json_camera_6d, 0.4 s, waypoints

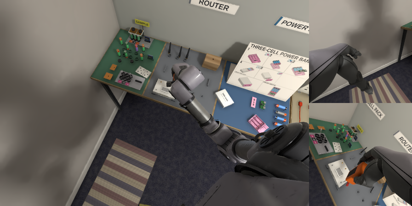R 111 -123 768, 2 34 94, -15 -93 34, 36, tips 15 21 124, 23 72 125, 5 73 125, -13 73 122, -33 68 110. L -243 458 564, 1 7 100, 92 39 -3, 96, tips 15 12 123, 26 -105 124, 5 -106 125, -16 -106 122, -40 -102 103. Base. Camera 909, 0 -36 -93
{"right": {"position": [0.111, -0.123, 0.768], "rotation": [-0.989, 0.146, -0.030, -0.147, -0.930, 0.338], "gripper": 0.036, "thumb": [0.015, 0.021, 0.124], "index": [0.023, 0.072, 0.125], "middle": [0.005, 0.073, 0.125], "ring": [-0.013, 0.073, 0.122], "little": [-0.033, 0.068, 0.110]}, "left": {"position": [-0.243, 0.458, 0.564], "rotation": [0.386, -0.920, 0.063, 0.922, 0.385, -0.034], "gripper": 0.096, "thumb": [0.015, 0.012, 0.123], "index": [0.026, -0.105, 0.124], "middle": [0.005, -0.106, 0.125], "ring": [-0.016, -0.106, 0.122], "little": [-0.040, -0.102, 0.103]}, "base": [0.000, 0.000, 0.000]}

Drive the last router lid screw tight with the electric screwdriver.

{"right": {"position": [0.110, -0.123, 0.771], "rotation": [-0.989, 0.143, -0.038, -0.147, -0.927, 0.345], "gripper": 0.021, "thumb": [0.018, 0.055, 0.113], "index": [0.022, 0.054, 0.120], "middle": [0.005, 0.063, 0.122], "ring": [-0.013, 0.068, 0.121], "little": [-0.032, 0.068, 0.110]}, "left": {"position": [-0.243, 0.458, 0.564], "rotation": [0.386, -0.920, 0.063, 0.922, 0.385, -0.034], "gripper": 0.096, "thumb": [0.015, 0.012, 0.123], "index": [0.026, -0.105, 0.124], "middle": [0.005, -0.106, 0.125], "ring": [-0.016, -0.106, 0.122], "little": [-0.040, -0.102, 0.103]}, "base": [0.000, 0.000, 0.000]}
